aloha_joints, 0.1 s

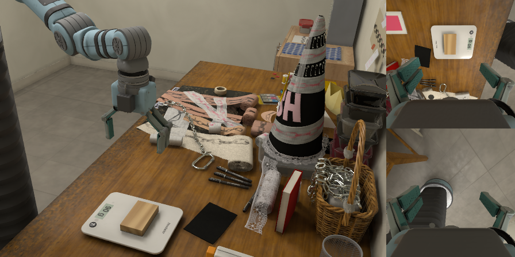R joints 31 0 71 0 -102 0, 454 -212 140, 0 0 -100, 0 -100 0, 120. L joints 54 22 48 13 -105 -60, 505 389 251, 0 0 -100, -71 -71 0, 120. Torso joints 475. Camera 1225 164 700, -78 40 -48, 44 90 4
[0.950, 0.384, 0.845, 0.227, -1.827, -1.045, 1.00, 0.541, -0.001, 1.247, -0.001, -1.788, 0.000, 1.00, 0.475]

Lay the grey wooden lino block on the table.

[0.950, 0.382, 0.836, 0.224, -1.816, -1.043, 1.00, 0.541, 0.000, 1.238, -0.001, -1.780, 0.000, 1.00, 0.475]
